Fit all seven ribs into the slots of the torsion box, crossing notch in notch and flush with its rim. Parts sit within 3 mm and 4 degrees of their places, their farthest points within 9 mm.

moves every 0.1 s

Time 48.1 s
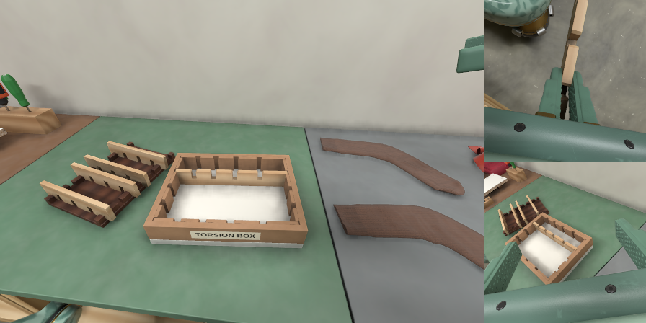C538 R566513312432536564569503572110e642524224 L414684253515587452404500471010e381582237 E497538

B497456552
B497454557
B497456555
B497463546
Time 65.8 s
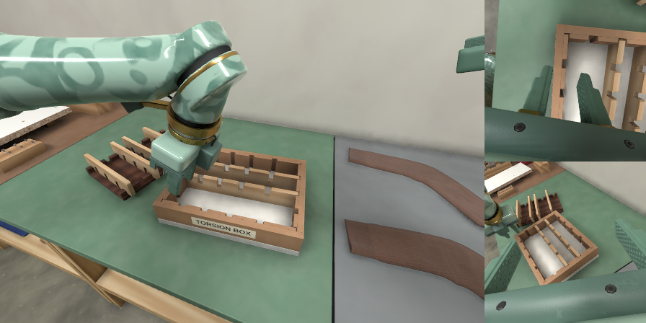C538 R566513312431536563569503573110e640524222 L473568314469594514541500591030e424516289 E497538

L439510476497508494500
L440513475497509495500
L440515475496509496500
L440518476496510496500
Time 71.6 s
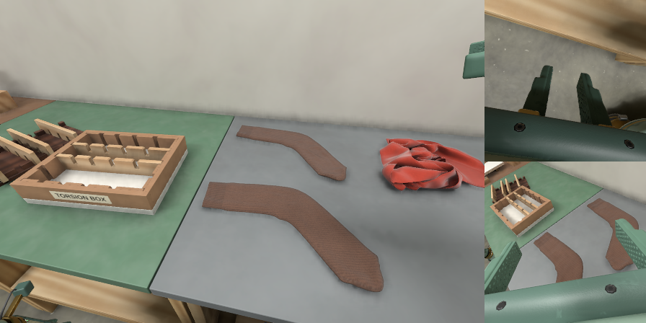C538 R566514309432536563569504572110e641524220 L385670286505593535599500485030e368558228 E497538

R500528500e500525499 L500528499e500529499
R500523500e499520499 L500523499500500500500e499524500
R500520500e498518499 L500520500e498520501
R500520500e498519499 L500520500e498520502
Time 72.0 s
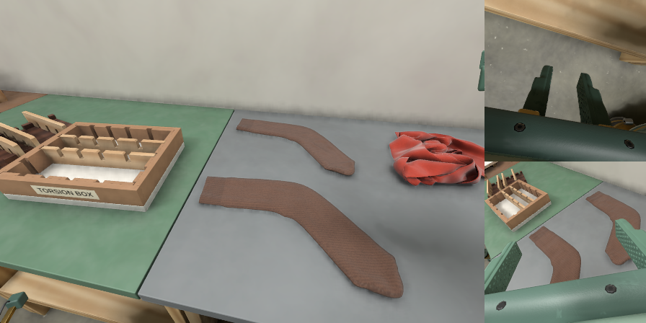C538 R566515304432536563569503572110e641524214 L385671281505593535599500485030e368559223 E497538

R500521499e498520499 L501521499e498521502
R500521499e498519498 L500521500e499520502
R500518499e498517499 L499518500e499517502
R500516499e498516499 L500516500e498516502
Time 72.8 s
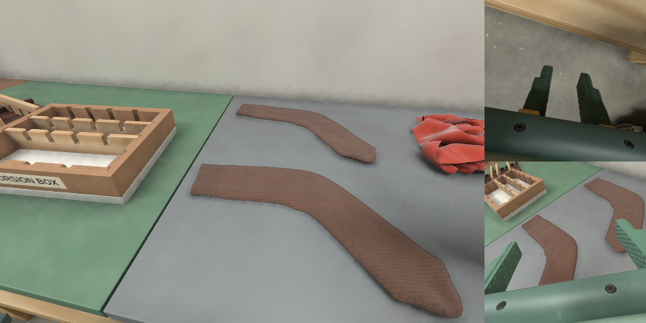C538 R567514293432536563569503572110e639522202 L386670271505593535599500485030e367557215 E497538

R500517498e496519498 L500517500e498516503
R500516498e496520498 L499516501501499500500e498515504
R500512497e496520499 L500513501e498511505
R500506497501500500500 L500506501501500500500e498505502
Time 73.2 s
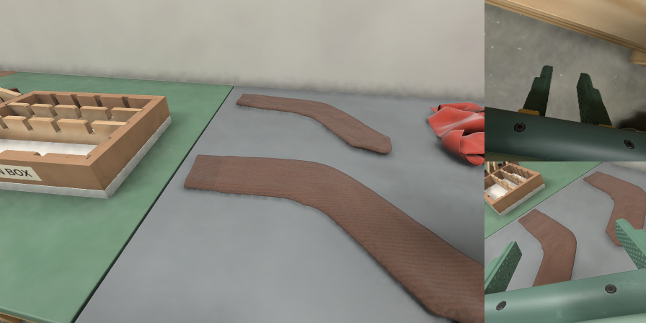C538 R567510287432536563569503572110e638521196 L386666266505593536599500486030e367553211 E497538

R500501497 L500501501e500503499
hold
hold
L500501499
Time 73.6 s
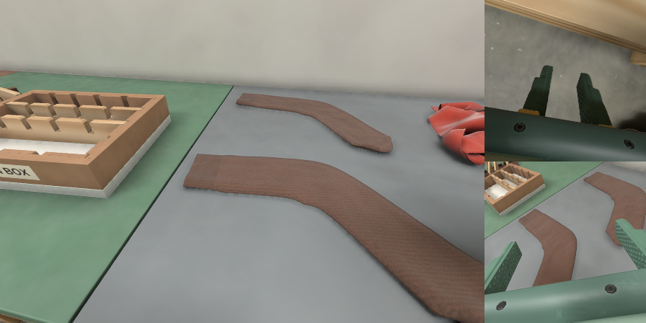C538 R567510287432536564569503572110e637522195 L386667266505593536599500486030e367554211 E497538

hold
L503498502
L509496506499499500500
L517493513498497500500
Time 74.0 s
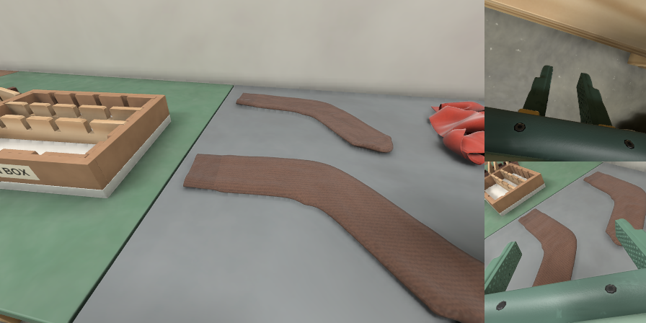C538 R567510287432536564569503572110e638522195 L388665268505593535599500487030e367555211 E497538

L526490520497496500500
L532488525496495500500
L535487527495495500500
L536487527495495500500
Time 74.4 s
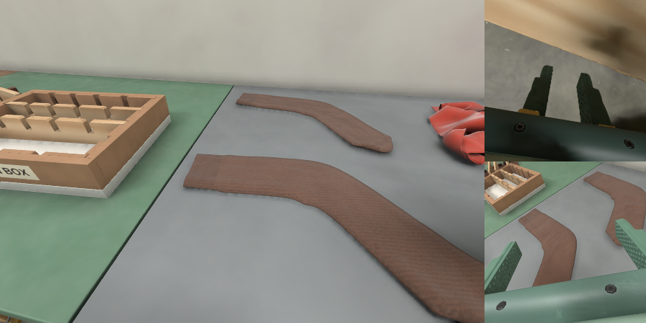C538 R567510287432536564569503572110e638522195 L402660279502595530600500494030e369562214 E497538

L537487527495495500500
L536488527494494500500
L536488527494494500500
L535489526495495500500
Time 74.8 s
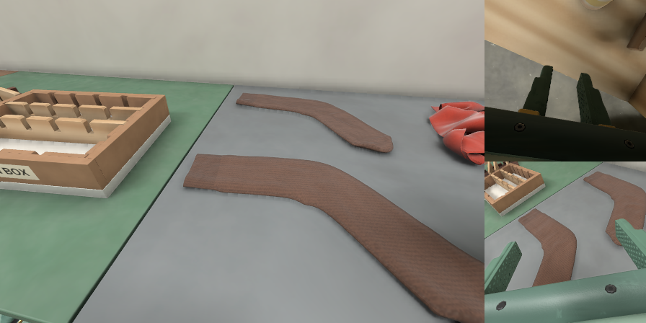C538 R567510287432536564569503572110e638522195 L417656290500597522600500502030e375575223 E497538

L534489524495495500500
L528491520496496500500
L520493515497497499500
L512496509498498499500
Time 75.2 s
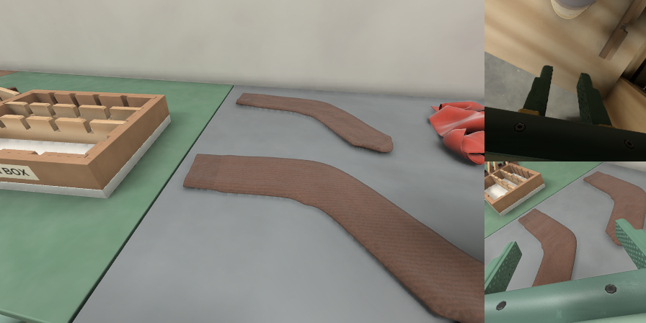C538 R567510287432536564569503572110e637522195 L427652297499598518600500507030e382583234 E497538

hold
hold
hold
L507499504498499500500
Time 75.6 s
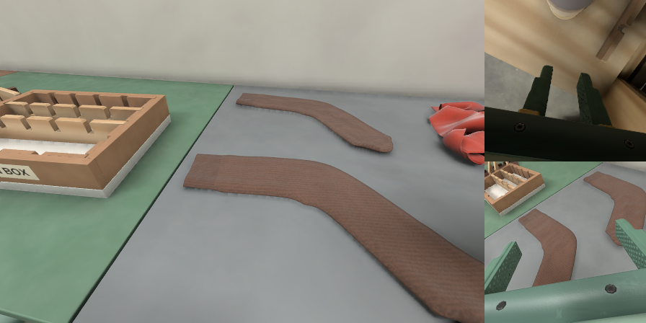C538 R567510287432536564569503572110e638522195 L428652298499599516600500508030e383583236 E497538

L515498509497498500500e509501521
L523498515495497500500e514499532
L527499518493496499500e519497538
L529502518492496499500e523496540
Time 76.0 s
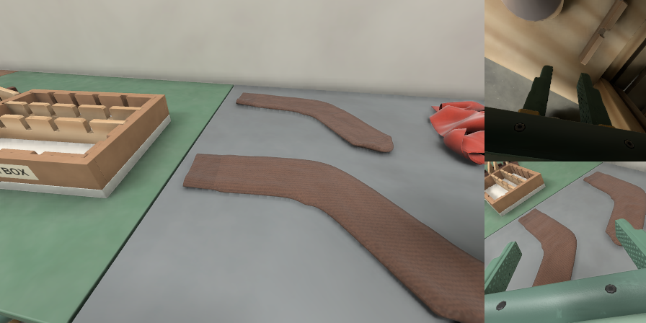C538 R567510287432536564569503572110e637522195 L438652305499600508599499513030e389583247 E497538

L529506517491496499500e526495539
L528510517490497499500e530498536
L527513518491499498500e534503530
L524516521494502499500
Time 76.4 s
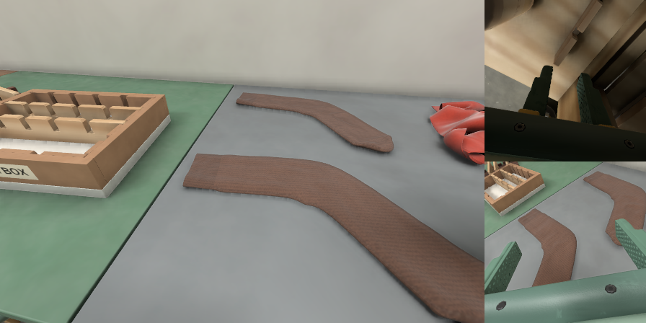C538 R567510287432536564569503572110e637522195 L450657312501600494599500516030e401582262 E497538

L520517524498505500500
L514515527504508500500e526501516
L508513529509511500500e518499511
L502510530513512500500e509501505
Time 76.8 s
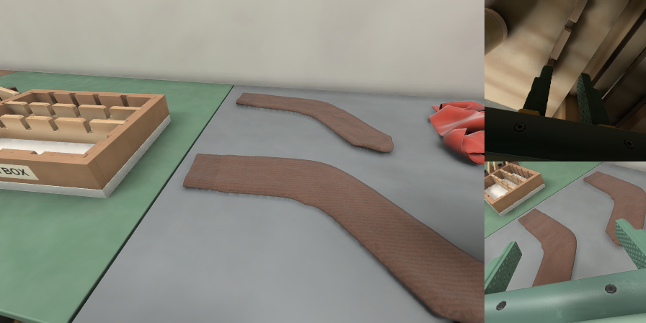C538 R567510287432536564569503572110e637522195 L455663322500600498600500505030e413583270 E497538

L499508527514512500500
L497508525514513499500
L497508523514512499500
L497510519512510498500
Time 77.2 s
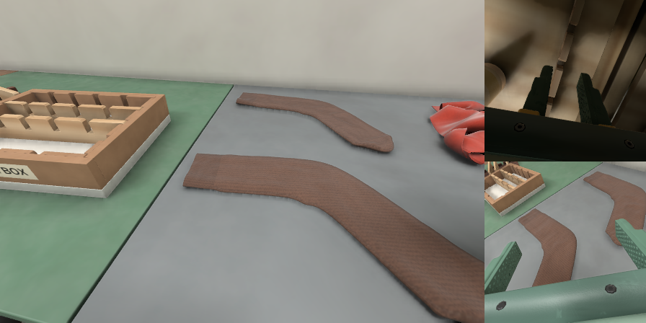C538 R567510287432536564569503572110e637522195 L455667333503599517599499488030e415585269 E497538

L497511514509508498500
L498507507506505499500
hold
hold
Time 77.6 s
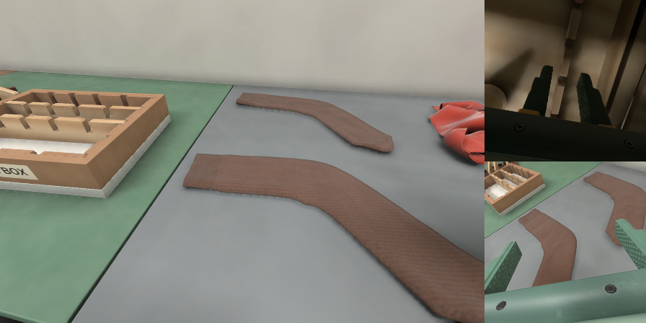C538 R567510287432536564569503572110e637522195 L454670337506597525598499480030e415587268 E497538

L500499500
L500501500
L500508499
L500518498
L501525498
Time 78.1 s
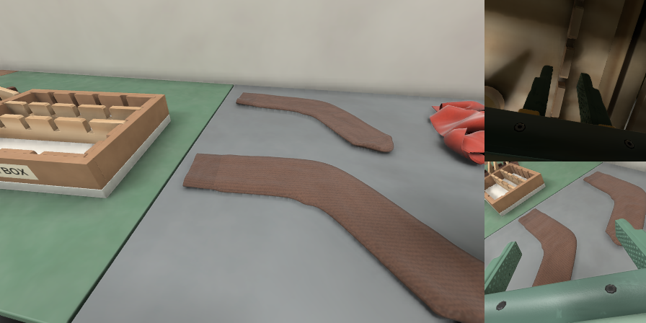C538 R567510287432536564569503572110e637522195 L454673337506597525598499480030e417589268 E497538

L501528499
L500525500
L500521499
L500511499
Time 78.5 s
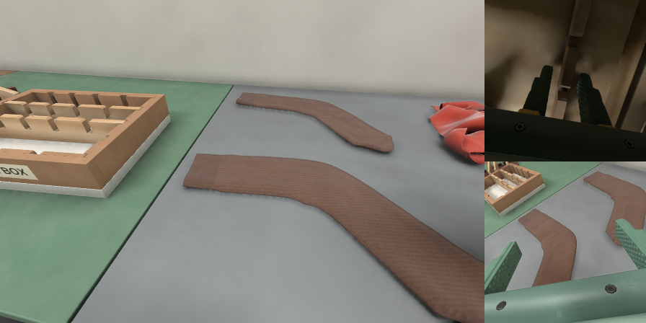C538 R567510287432536564569503572110e637522195 L454685336506597525598499480030e426593267 E497538

hold
hold
L500499500500499500470
hold
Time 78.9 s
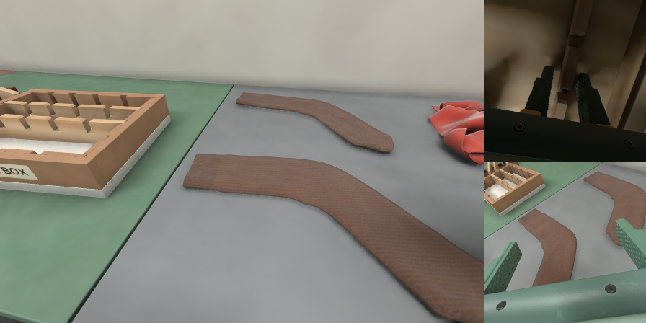C538 R567510287432536564569503572110e637522195 L454686336506597525598499481013e427593267 E497538

hold
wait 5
L500499501
hold
hold
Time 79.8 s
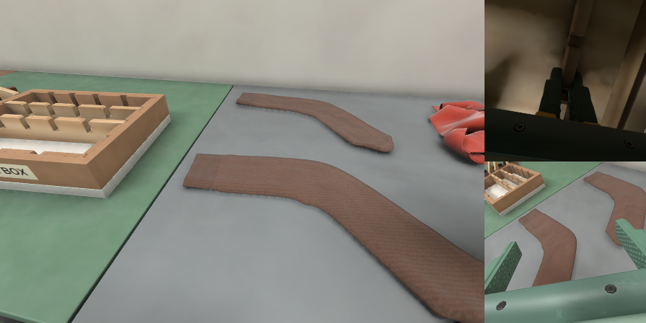C538 R567510287432536564569503572110e637522195 L454686336506597525598499481010e427593267 E497538

hold
L500490499
L500479498
L503469494500501500500
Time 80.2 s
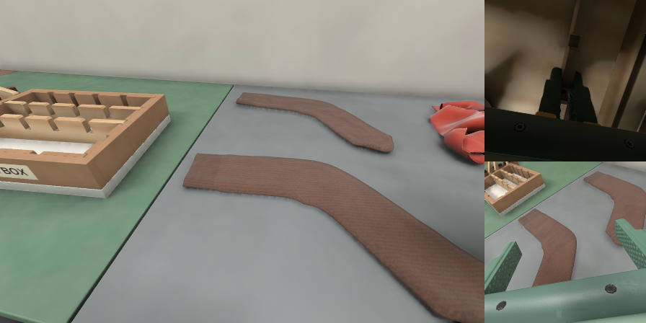C538 R567510287432536564569503572110e637522195 L454682336506597525598499481010e423592267 E497538

L505465486
L499468474499503501500
L490473464499505501500
L482477459499507500500
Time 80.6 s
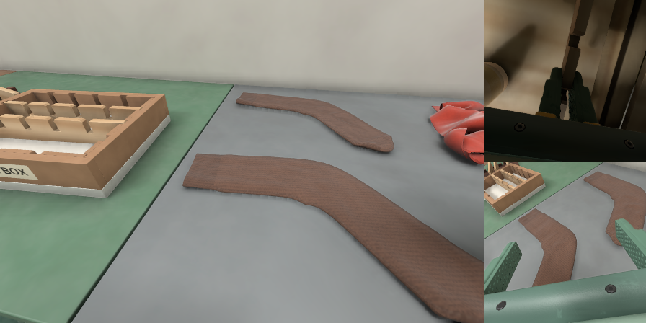C538 R567510287432536564569503572110e637522195 L453669327506597525597500477010e407587263 E497538

L477479457499508500500
L474480455499508500500
L473480454499508500500
L471479455499508500500
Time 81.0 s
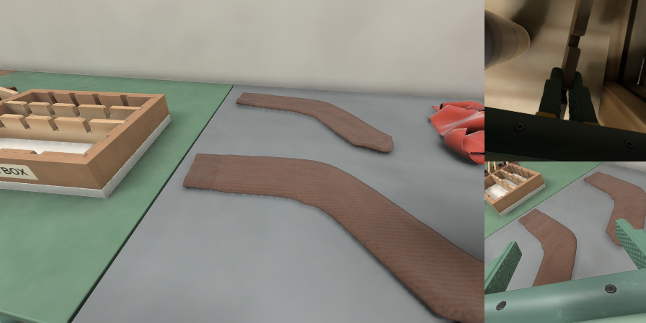C538 R567510287432536564569503572110e638522195 L442658306509597524594500465010e389580251 E497538

L470479454499509500500
L469479453499509499500
L468480453499507499500
L466480453500505500500
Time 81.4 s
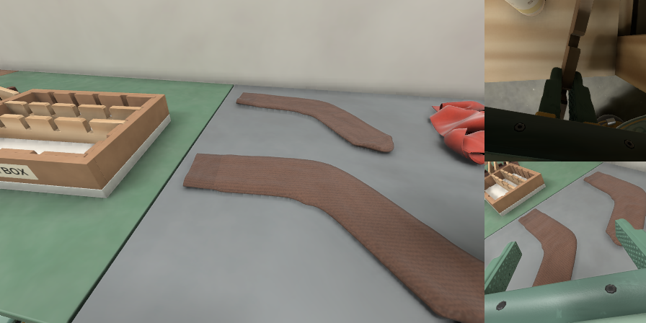C538 R567510287432536564569503572110e638522195 L429649287512597522589500455010e374568234 E497538

L464481453
L463482452499499500500
L462483453499496500500
L460484453500493500500
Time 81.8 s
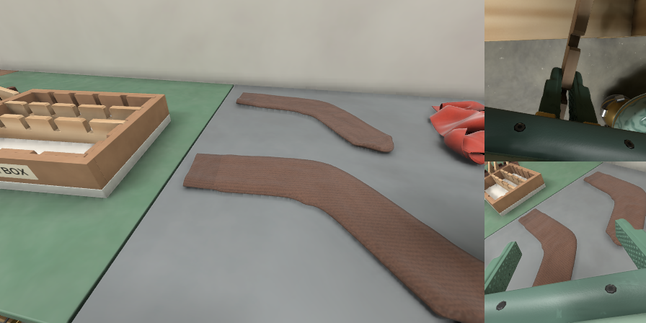C538 R567510287432536564569503572110e638522195 L413642268511597523590500457010e366549216 E497538

L458485453500490500500
L456486454500485500500e505449463
L455488454500482500500e509454464
L453489454500478500500e513460465
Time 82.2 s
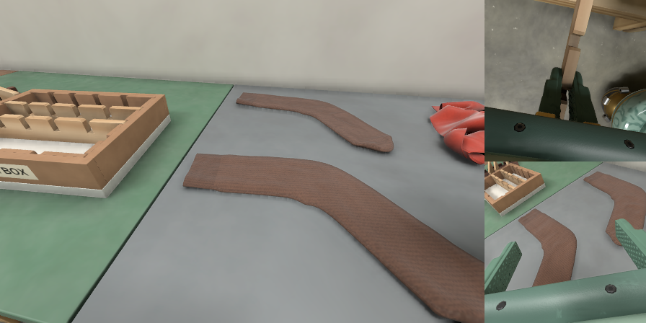C538 R567510287432536564569503572110e638522195 L394636249506597525598500478010e368527200 E497538

L452490454500475500500e515467467
L455492458500474500500e515475470
L459494463499475500500e513483475
L469496472499480500500e510490483
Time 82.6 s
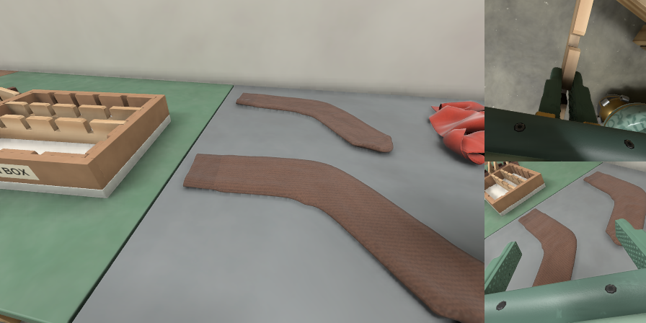C538 R567510287432536564569503572110e638522195 L378633234497597525599500511010e374516187 E497538

L480497482500487500500e506494490
L490499492500493500500
L496499497
hold
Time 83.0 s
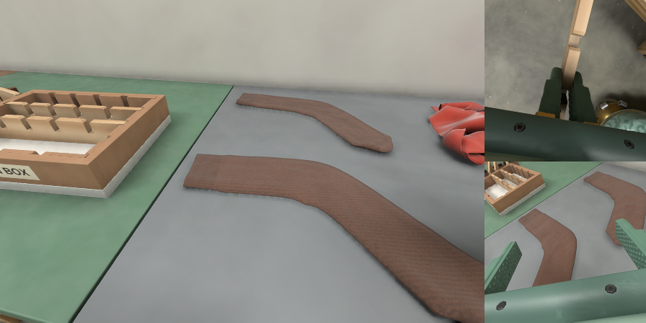C538 R567510287432536564569503572110e638522195 L372633229494597524597500524010e375514185 E497538

hold
hold
R500496499 L500497500
R500492498e500493499 L500493500e501497493
R500487498501500500500e501487498 L501487500e500494488
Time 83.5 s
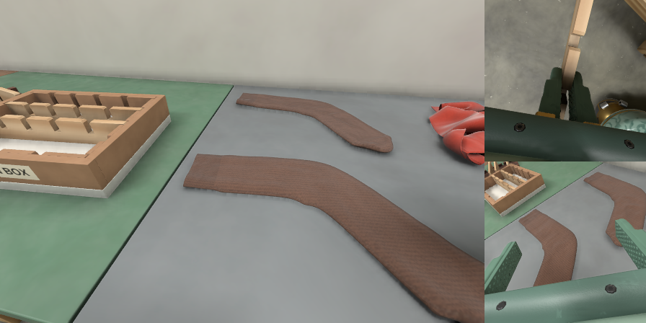C538 R567510287432536564569503572110e638521196 L372632229494597524597500524010e375514184 E497538

R500481497e502482498 L501482499501500500500e499489488
R501478498e503478499 L501479500e499485490
R501475499e503476500 L500476500e499481490
R500472498e503475501 L500473500e500479491
